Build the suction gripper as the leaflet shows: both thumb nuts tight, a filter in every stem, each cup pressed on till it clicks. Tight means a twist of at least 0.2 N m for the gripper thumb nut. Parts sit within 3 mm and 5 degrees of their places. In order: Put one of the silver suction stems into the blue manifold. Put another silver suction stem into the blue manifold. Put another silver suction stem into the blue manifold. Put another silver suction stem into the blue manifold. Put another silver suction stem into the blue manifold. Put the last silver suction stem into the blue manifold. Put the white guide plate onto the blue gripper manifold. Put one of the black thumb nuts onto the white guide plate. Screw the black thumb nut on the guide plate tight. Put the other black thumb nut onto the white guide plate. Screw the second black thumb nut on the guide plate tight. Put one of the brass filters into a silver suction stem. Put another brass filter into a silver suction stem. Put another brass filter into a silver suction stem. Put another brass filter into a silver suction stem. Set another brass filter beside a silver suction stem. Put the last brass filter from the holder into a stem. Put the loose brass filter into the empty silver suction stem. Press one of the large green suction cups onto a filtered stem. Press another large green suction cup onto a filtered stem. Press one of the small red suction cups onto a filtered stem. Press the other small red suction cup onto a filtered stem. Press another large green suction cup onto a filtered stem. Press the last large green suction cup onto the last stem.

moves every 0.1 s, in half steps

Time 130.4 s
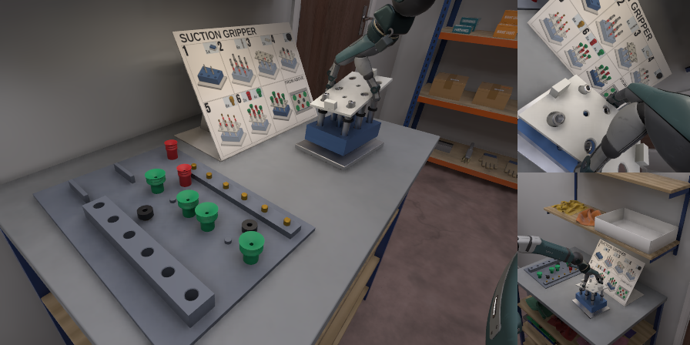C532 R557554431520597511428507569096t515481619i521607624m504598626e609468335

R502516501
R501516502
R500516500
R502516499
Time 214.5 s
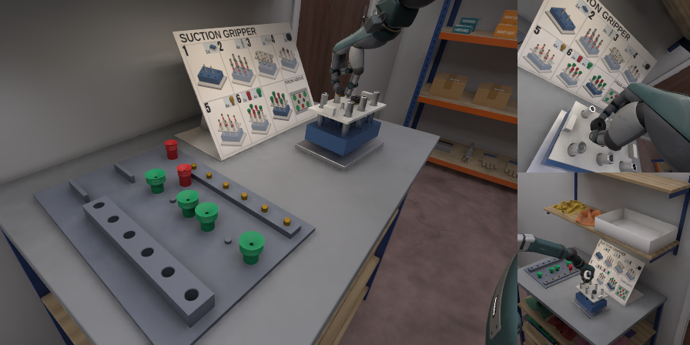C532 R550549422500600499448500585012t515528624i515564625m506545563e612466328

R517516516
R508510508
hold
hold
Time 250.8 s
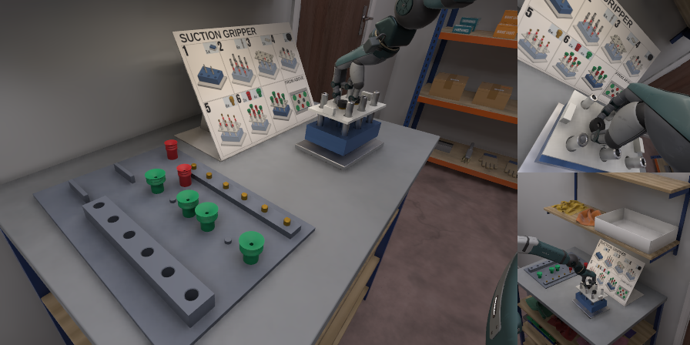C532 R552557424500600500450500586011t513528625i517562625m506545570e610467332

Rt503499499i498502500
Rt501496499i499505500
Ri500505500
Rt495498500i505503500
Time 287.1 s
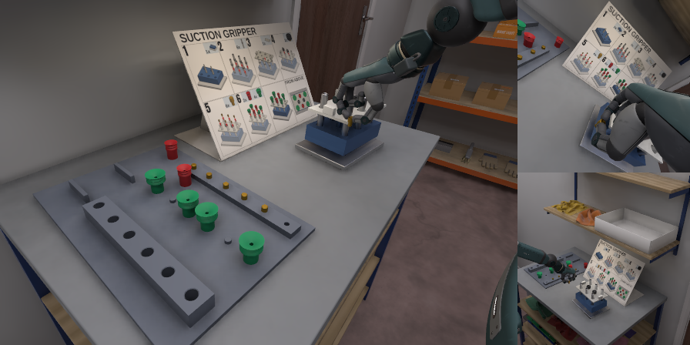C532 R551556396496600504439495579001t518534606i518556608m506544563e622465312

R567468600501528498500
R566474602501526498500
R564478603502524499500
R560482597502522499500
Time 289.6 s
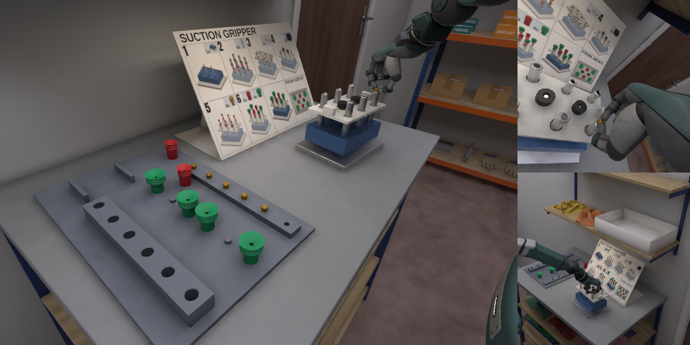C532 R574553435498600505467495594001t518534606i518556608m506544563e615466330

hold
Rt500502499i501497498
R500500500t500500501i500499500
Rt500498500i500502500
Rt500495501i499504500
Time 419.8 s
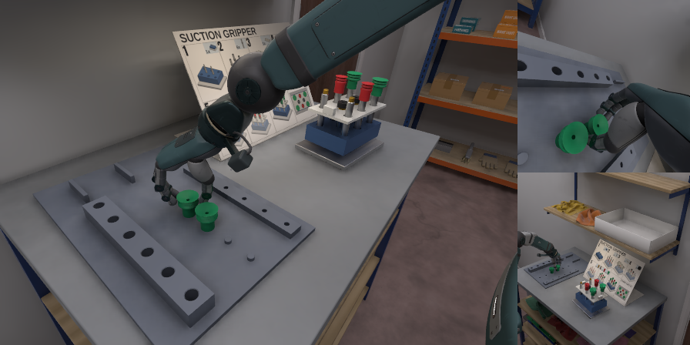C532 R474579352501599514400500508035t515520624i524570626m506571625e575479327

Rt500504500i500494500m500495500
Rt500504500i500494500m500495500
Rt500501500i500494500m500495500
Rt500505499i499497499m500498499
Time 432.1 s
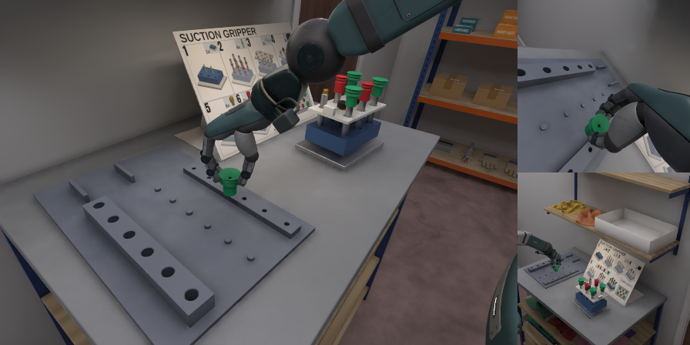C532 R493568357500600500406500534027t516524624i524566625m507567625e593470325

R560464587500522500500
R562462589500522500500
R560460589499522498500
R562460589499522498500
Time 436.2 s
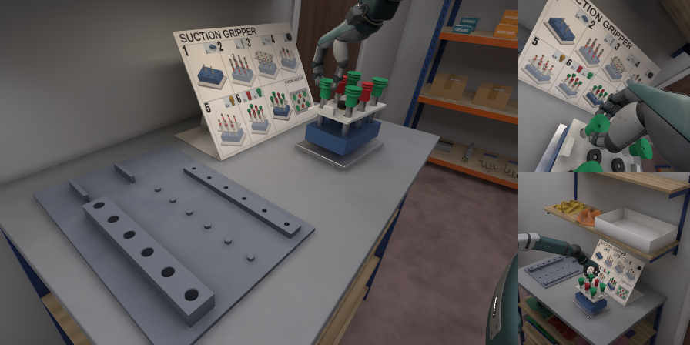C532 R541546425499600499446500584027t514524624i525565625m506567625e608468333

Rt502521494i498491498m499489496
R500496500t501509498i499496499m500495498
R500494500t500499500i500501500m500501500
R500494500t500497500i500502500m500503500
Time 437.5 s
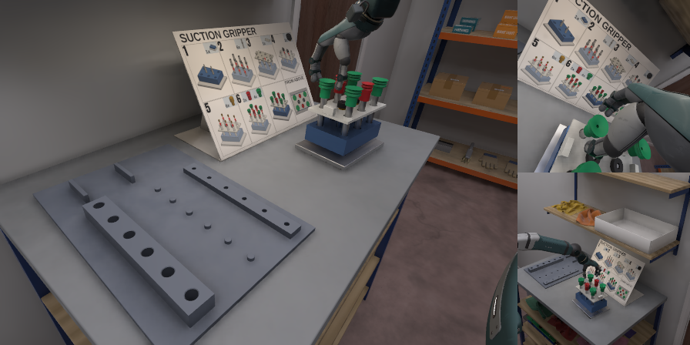C532 R541545425499600498446501584058t515510624i524583626m506583626e608468333

R500480500
R501470498
R506462490
R514456482
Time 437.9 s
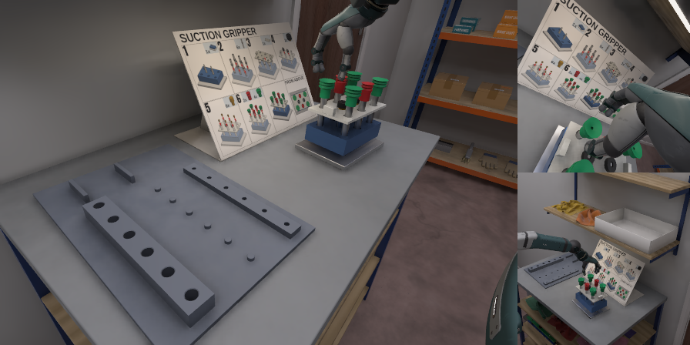C532 R541538423499600499446500584058t515510624i524583626m506583626e609467331

R524446466502498499500
R535440453501496498500
R536444451501496498500
R531452456
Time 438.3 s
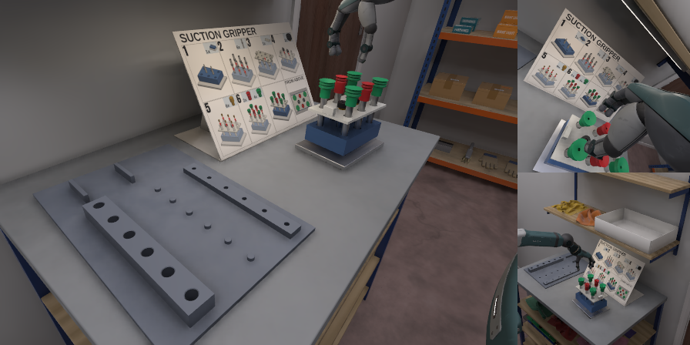C532 R548527414499600500444499583058t515510624i524583626m506583626e616465321

R524466468
R516478477
R509490489
hold
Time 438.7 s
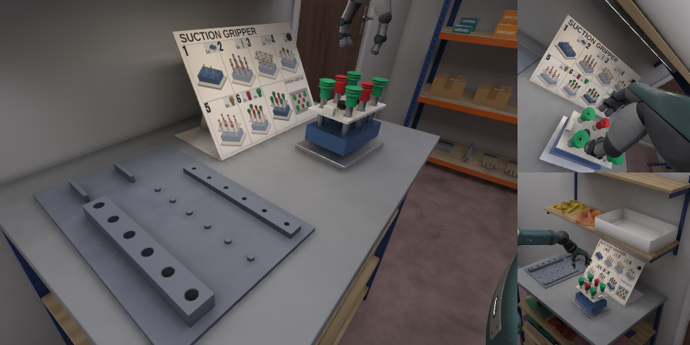C532 R551523410500600500444500583058t515510624i524583626m506583626e620465315

R500500500
hold
hold
hold
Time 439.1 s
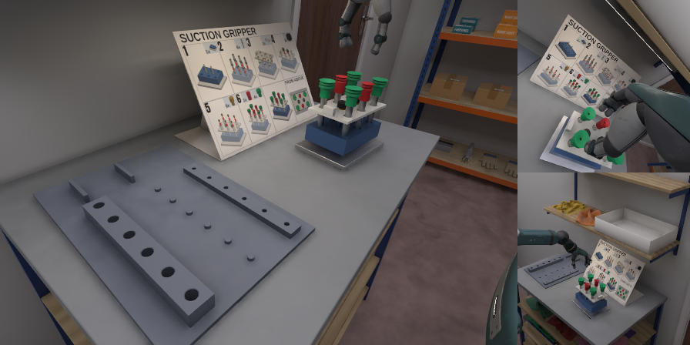C532 R551523410500600500444500583058t515510624i524583626m506583626e620465315

hold
hold
hold
hold
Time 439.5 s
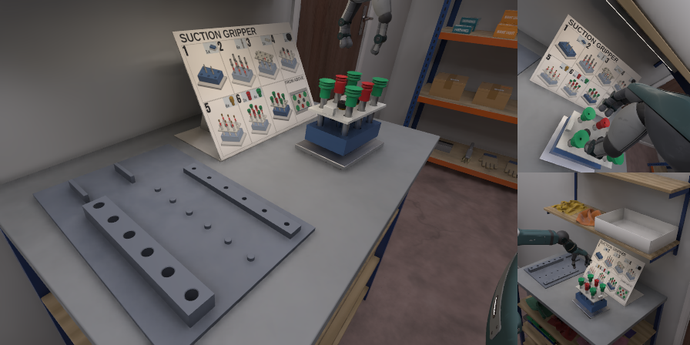C532 R551523410500600500444500583058t515510624i524583626m506583626e620465315

done
